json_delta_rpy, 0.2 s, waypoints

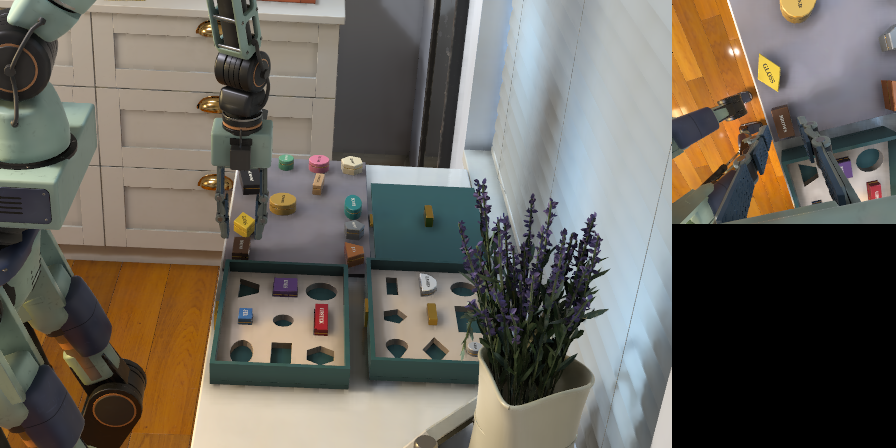R 340 129 70, 1 0 -100, 100 2 1, 42. Base. Camera 466 -1461 1015, 2 86 -51, 100 1 5

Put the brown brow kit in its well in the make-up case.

{"arm": {"position": {"x": 0.4, "y": 0.0, "z": 0.1}, "rotation": {"roll": 0.3, "pitch": 0.1, "yaw": 0.4}}}
